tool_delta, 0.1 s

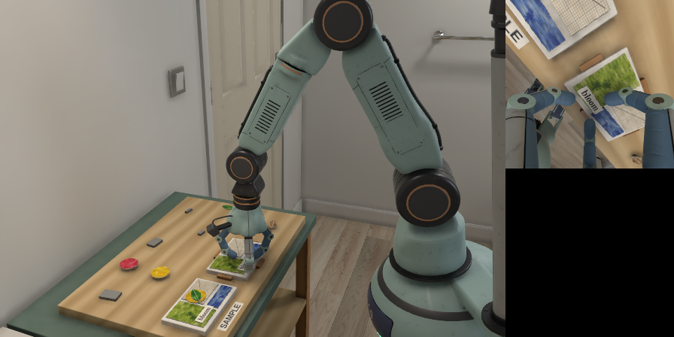R -32 636 962, -4 100 1, -12 -2 99, 46, tips 0 -31 133, 27 16 132, -26 15 133. Base. Camera 683, -1 39 92, 100 3 0

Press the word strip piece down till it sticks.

R512496496494512503502t500499499i500500500m499501500 B500500500
